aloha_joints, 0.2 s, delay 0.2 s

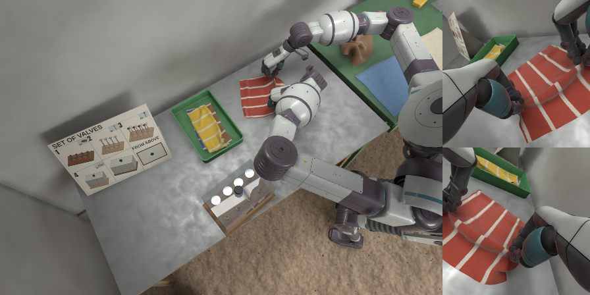R joints 112 68 -75 107 83 -57 5, 758 -313 60, 0 1 -100, 83 56 1, 0, tips 19 48 154, 30 63 155, 6 63 155. L joints 139 9 -105 110 65 -92 125, 667 -155 61, 3 -4 -100, -93 -38 -2, 0, tips 22 -48 154, 31 -64 155, 6 -63 154. Torso joints 289. Base. Camera 520 630 1268, 23 -36 -91, -91 -42 -6
[2.426, 0.166, -1.830, 1.916, 1.132, -1.611, 2.175, 0.00, 0.022, -0.048, 0.154, 0.031, -0.064, 0.155, 0.006, -0.063, 0.154, 1.951, 1.185, -1.302, 1.866, 1.456, -0.988, 0.079, 0.00, 0.019, 0.048, 0.154, 0.030, 0.063, 0.155, 0.006, 0.063, 0.155, 0.289, 0.000, 0.000, 0.000]

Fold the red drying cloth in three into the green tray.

[2.427, 0.166, -1.832, 1.916, 1.135, -1.609, 2.175, 0.00, 0.025, -0.082, 0.140, 0.028, -0.041, 0.145, 0.007, -0.055, 0.150, 1.952, 1.185, -1.302, 1.865, 1.458, -0.991, 0.078, 0.00, 0.025, 0.081, 0.140, 0.028, 0.043, 0.145, 0.007, 0.052, 0.149, 0.292, 0.000, 0.000, 0.000]
